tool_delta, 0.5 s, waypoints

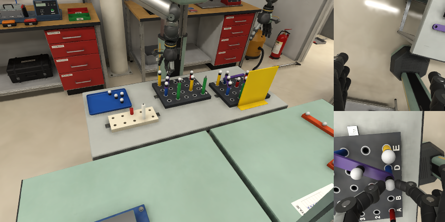R 32 583 1019, -2 100 6, -37 -6 93, 12, tips 0 -14 144, 23 84 142, 0 15 146, -23 80 144. L 621 488 1345, 0 100 0, -85 0 -52, 126, tips 0 76 145, 23 -74 147, 0 -74 147, -23 -74 147. Base. Camera 1540, 3 65 76, 100 -4 0

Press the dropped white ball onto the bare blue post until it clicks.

R500500512500499500489t500521489i500494503m500466481r500497501 L500500500501500500500 B500500500
